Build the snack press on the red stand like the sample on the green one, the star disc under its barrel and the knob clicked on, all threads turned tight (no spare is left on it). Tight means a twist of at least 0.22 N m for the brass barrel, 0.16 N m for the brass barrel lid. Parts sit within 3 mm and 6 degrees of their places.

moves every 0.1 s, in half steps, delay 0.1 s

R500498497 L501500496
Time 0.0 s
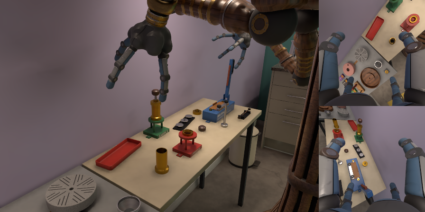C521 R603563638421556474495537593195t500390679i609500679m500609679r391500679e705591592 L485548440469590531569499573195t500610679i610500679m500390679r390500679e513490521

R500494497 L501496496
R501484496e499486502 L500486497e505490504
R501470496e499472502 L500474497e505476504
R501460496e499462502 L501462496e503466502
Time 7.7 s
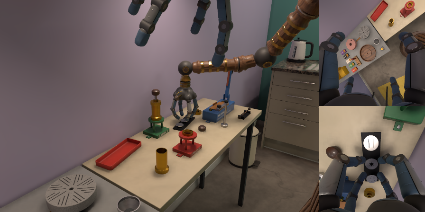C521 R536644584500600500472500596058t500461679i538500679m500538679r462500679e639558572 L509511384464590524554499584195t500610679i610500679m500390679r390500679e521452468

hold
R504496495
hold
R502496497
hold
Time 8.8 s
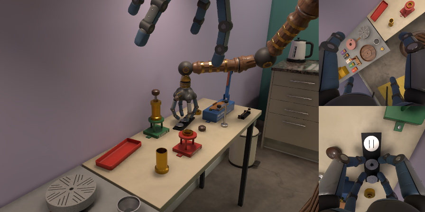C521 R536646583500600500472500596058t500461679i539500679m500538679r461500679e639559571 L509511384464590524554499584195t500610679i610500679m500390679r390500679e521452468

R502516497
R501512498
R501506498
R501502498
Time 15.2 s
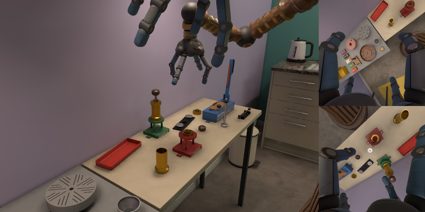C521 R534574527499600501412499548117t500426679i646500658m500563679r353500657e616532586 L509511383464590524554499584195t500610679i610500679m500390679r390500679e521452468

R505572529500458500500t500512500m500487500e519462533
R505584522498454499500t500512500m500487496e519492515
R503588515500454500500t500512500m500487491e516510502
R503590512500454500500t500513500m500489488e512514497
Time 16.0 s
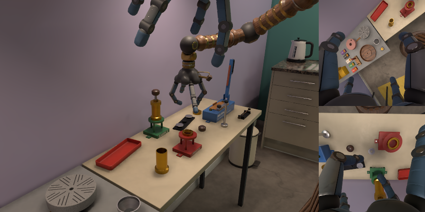C521 R535610536501600500402501482060t500457675i646500658m500537667r353500657e623530591 L509511384464590524554499584195t500610679i610500679m500390679r390500679e521452468

R502596501502458501500t500504494
R502594501502462501500t500502500i499500501m500498499r501500501e487516482
R502590501500466503500t500499501i499500500m500501500r501500500e487516482
R502578501499474502500t500501499m500501500e488518483
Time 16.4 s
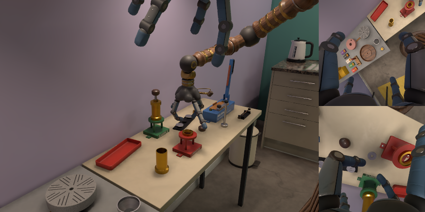C521 R535632537501600500413501452051t500464667i646500658m500535665r354500657e622534588 L509511384464590524554499584195t500610679i610500679m500390679r390500679e521452468

R503562500500480500500t500500498i502500498m500501500r499500499e489518481
R503544500502488501500t500502497i503500497r497500497e492514484
R502530497500494503500i503500497r497500497e494510488
R502516497i505500496r496500496
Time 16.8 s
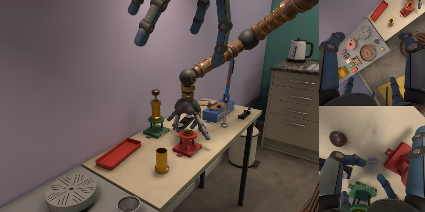C521 R535646538500600500422500438051t500464666i642500661m500535665r357500661e620537584 L509511384464590524554499584195t500610679i610500679m500390679r390500679e521452468

Ri505500496r497500497
Rr497500497
hold
Rr497500497
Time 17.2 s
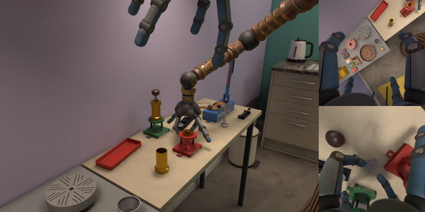C521 R535649538500600500422500437051t500465665i645500658m500535665r359500662e620538584 L509511384464590524554499584195t500610679i610500679m500390679r390500679e521452468

Rr497500497
R500498500r494500494
R502498501
hold
hold
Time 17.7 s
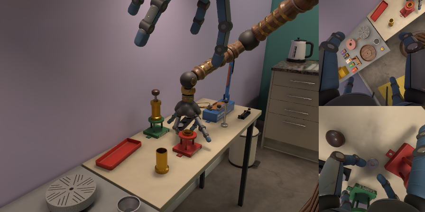C521 R535649538499600500422500437051t500465665i646500657m500535665r360500663e620538584 L509511384464590524554499584195t500610679i610500679m500390679r390500679e521452468

hold
R500512497501500498500
R499524494
R501526493
R501520498
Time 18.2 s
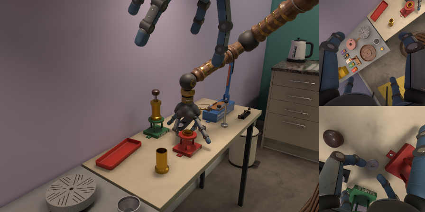C521 R535651537500600500422500437051t500465665i646500657m500535665r360500663e619539582 L509511384464590524554499584195t500610679i610500679m500390679r390500679e521452468

R503512500
R503506500
hold
hold
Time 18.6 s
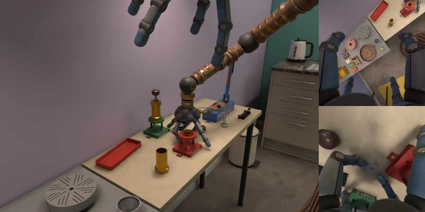C521 R535655537500600500422500437051t500465665i646500657m500535665r360500663e619541581 L509511384464590524554499584195t500610679i610500679m500390679r390500679e521452468

hold
R500500500
R501504498
R503508500
R503510500
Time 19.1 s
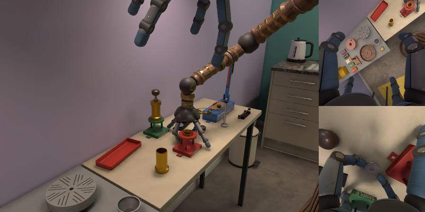C521 R535656537500600500422500437051t500465665i646500657m500535665r360500663e619541581 L509511384464590524554499584195t500610679i610500679m500390679r390500679e521452468

R501510498
R501498498
Rt500499501
hold
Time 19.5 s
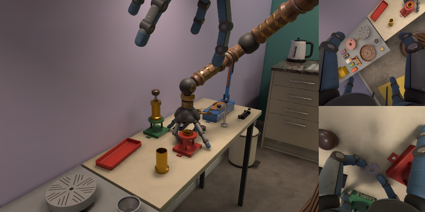C521 R535656537500600500422501437050t500465665i646500657m500535664r360500663e619541580 L509511384464590524554499584195t500610679i610500679m500390679r390500679e521452468

hold
hold
hold
Rt500504498m500496498
Rt500505498m500495498
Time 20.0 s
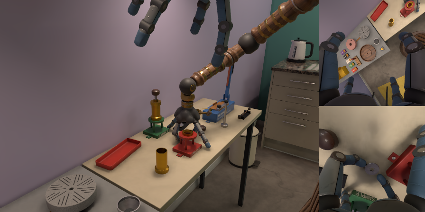C521 R535656537500600500422500437051t500465665i646500657m500535665r360500663e619541580 L509511384464590524554499584195t500610679i610500679m500390679r390500679e521452468

hold
Rm500495500
Rm500495500
Rm500495500
